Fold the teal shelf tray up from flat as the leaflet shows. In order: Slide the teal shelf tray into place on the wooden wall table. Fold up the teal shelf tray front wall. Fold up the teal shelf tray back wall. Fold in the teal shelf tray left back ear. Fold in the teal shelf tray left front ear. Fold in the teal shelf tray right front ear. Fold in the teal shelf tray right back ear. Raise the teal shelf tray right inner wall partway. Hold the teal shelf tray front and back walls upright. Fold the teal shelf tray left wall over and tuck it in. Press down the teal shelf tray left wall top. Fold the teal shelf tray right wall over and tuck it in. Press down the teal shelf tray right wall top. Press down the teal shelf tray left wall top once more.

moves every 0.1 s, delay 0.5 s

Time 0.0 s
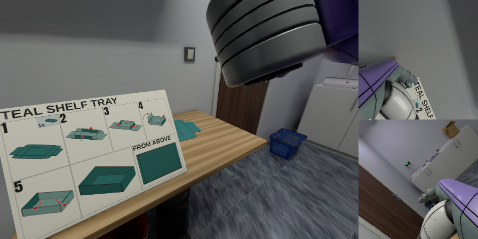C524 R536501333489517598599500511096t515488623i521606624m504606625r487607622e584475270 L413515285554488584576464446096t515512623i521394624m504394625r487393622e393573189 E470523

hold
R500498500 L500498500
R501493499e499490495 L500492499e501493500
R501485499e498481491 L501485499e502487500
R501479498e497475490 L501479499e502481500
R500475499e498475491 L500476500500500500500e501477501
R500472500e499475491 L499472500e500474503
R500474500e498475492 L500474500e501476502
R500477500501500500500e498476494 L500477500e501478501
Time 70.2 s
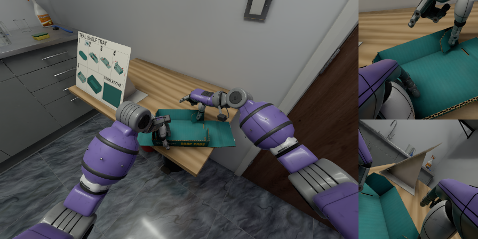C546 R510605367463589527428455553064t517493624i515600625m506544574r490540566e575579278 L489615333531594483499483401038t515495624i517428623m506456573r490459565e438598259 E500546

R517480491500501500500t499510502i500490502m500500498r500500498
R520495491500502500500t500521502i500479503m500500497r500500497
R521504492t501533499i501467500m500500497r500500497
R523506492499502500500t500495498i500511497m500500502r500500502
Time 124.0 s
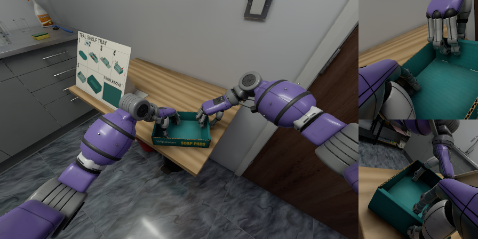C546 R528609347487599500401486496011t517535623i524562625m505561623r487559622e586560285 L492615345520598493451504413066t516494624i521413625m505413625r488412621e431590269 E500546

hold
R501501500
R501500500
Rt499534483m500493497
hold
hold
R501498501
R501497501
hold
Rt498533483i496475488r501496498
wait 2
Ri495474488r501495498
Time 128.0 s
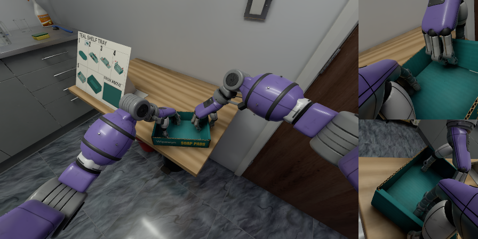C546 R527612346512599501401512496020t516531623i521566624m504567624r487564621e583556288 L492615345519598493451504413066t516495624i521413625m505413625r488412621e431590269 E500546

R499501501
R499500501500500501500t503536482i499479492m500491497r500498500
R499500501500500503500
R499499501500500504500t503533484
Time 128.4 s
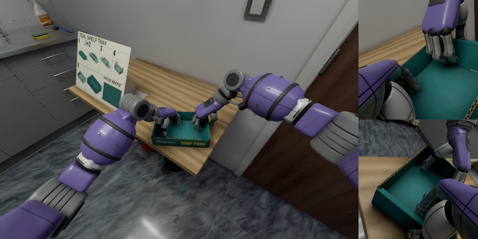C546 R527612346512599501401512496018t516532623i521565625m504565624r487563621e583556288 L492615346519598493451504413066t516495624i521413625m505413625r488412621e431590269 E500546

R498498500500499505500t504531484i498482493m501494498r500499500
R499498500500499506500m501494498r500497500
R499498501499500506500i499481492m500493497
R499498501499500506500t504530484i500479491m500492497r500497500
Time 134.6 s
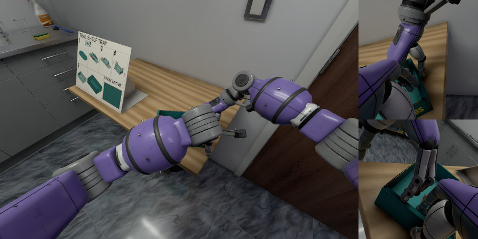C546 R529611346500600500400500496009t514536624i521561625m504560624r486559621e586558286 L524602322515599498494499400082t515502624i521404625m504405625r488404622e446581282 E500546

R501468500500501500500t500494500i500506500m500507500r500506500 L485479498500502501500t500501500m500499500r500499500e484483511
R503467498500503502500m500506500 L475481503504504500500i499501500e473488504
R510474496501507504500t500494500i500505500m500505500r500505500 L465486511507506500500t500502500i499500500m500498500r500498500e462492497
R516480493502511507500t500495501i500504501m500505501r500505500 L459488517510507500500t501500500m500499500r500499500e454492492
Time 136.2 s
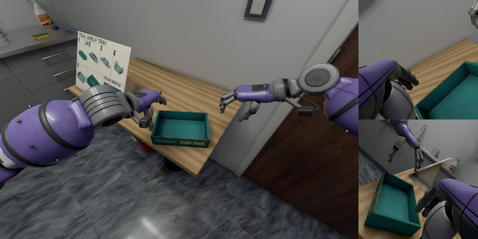C546 R548583336473595516415469543055t515512624i521582626m504582625r487582622e617549255 L476585341516594530465533412093t515507624i521399625m504400625r487399622e397564266 E500546

hold
L500500500501500500500
L501501500500501500500t500497500i500501500m500503500r500503500
L501506499496504503500t500495501m500501500
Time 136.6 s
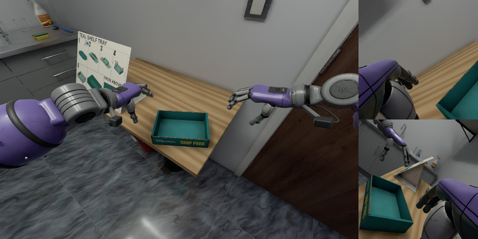C546 R552581334469593521422463551075t515502624i521591626m504592625r487592622e621546248 L467584345517592536460540417096t515509624i521398625m504398625r487397622e391560260 E500546

L501510497493507506500t500484503i500507502m500505500r500505500
L502511497492509508500t500496500i500504500r500504500
L502511497492509508500i500503499m500505500r500505500
L502512497491509508500t500504498i500503499m500505500r500504500
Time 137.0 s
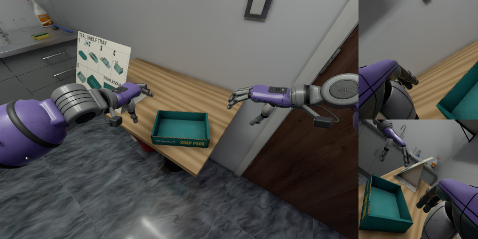C546 R552581334469593521422463551075t515501624i521592626m504592625r487592622e621546248 L467584345518591536460540418095t515508624i521398626m504399625r487398622e391560260 E500546

L502512497491509507500t500499499i500505498m500505500r500505500
L502512497492509507500t500496500i500502499m500505500r500505500
L501512497492509508500t500495500i500503500m500505500r500505500
L502513497493508507500t500495500i500504500e507495511
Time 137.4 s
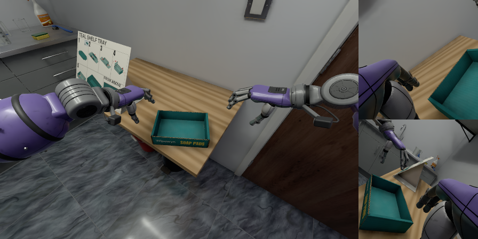C546 R552581334469593521422463551075t515501624i521592626m504592625r487592622e621546248 L467588344511596525447527419081t515500625i521404627m504404625r487404622e392558264 E500546

L502514498494506505500t500492500i500506500
L500516499497503503500t501479499i500513500m500506499
L500517499t500497500i500502500m500502500
L500515500t500506500i500497500m500499500
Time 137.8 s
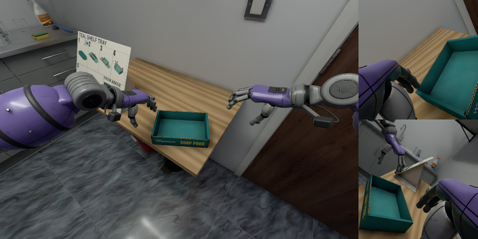C546 R552581334469593521422463551075t515501624i521592626m504592625r487592622e621546248 L468594342503599512435511425074t515498624i521408625m504410625r488410622e395556269 E500546

L500511500500500500500
L500510500
L499512500
L498515500i500497500
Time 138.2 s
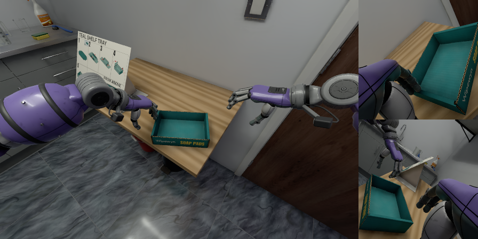C546 R552581334469593521422463551075t515501624i521592626m504592625r487592622e620546248 L468600341499600506430504429051t516483624i521418626m504415625r488411622e396557271 E500546

L498517499
L498517499i501496500
Li501495501
hold
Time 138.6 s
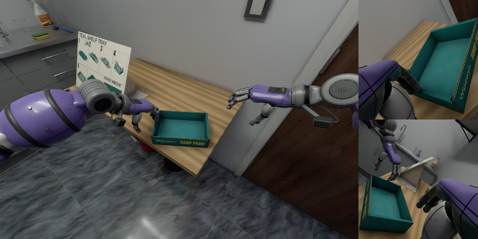C546 R552581334469593521422463551075t515501624i521592626m504592625r487592622e620546249 L468602342500600508430506429065t515494625i521415625m504412625r488411622e397558270 E500546

hold
L499504500i501494501
L499493500496499503500t500502500i501492501m500498500r500498500
L499484502499497500500i501492500
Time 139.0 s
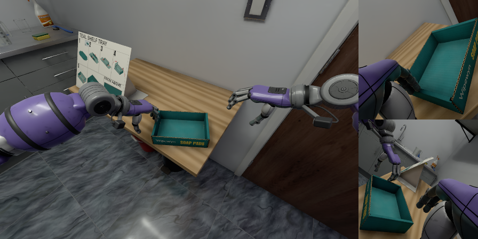C546 R552581334469593521422463551075t515501624i521592626m504592625r487592622e620546249 L468603342502600510430508429066t515494625i521415624m504412625r488411622e396559270 E500546

L499478503503495497500t500504500i500497499m500496500r500497500
L498480503506493495500t500504500m500496500r500497500
L498484504508492494500t500504500i499500500m500496500r500496500
L498485504508492493500t500505500i499498500m500496500r500495500
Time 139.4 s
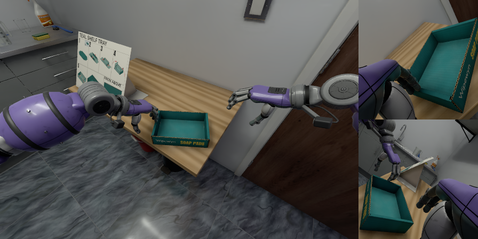C546 R552581334469593521422463551075t515501624i521592626m504592625r487592622e621546248 L468602341500600507430506429069t515494625i522409626m504412625r488411622e396558270 E500546

L499486504508492492500t500503500r500497500
L499485504508491492500t500505500i500495500m500495500r500495500
L499486504508491492500t500503500i500497500m500497500r500497500
L499486504508491492500t500506499i500494500m500494500r500494500
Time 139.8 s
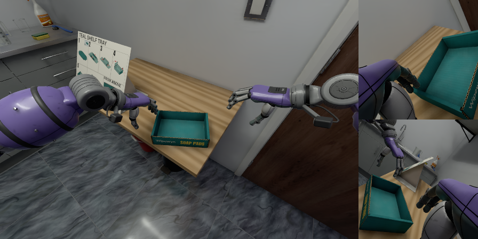C546 R552581334469593521422463551075t515501624i521592626m504592625r487592622e620546248 L467594343506599516438516423077t515499625i522406625m504407625r487407622e394557267 E500546

L498487504508492493500e496503493
L499492502505495496500t500503500i500498500
L500497501
hold
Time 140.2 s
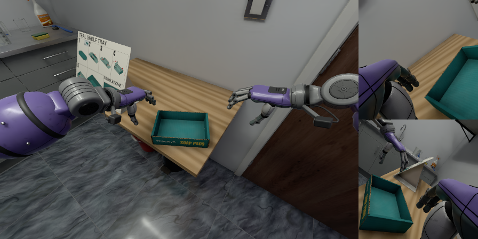C546 R552581334469593521422463551075t515501624i521592626m504592625r487592622e620546248 L467588345514595528451531419088t515504625i521401625m504402625r487402622e392558263 E500546

hold
hold
hold
hold
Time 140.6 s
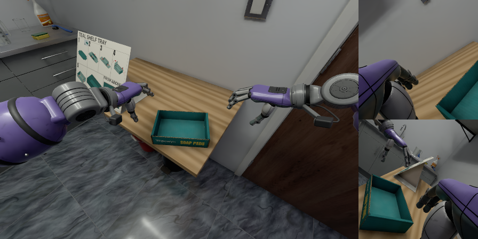C546 R552581334469593521422463551075t515501624i521592626m504592625r487592622e621546248 L467583346518591536459540418096t515509624i521398625m504398625r487397622e391559261 E500546

hold
hold
hold
hold
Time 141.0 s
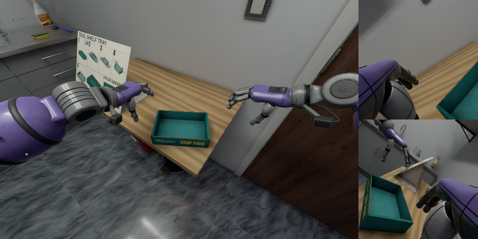C546 R552581334469593521422463551075t515501624i521592626m504592625r487592622e621546248 L467583346518592536459540418095t515508624i521398625m504398625r487397622e391559261 E500546

hold
hold
hold
hold
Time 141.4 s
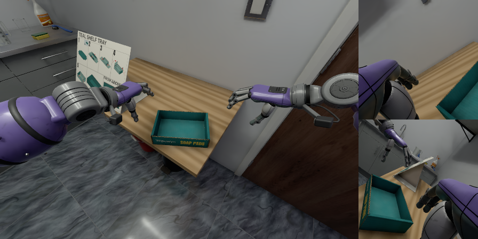C546 R552581334469593521422463551075t515501624i521592626m504592625r487592622e621546248 L467583346518592536459540418095t515508624i521398625m504398625r487397622e391559261 E500546

done
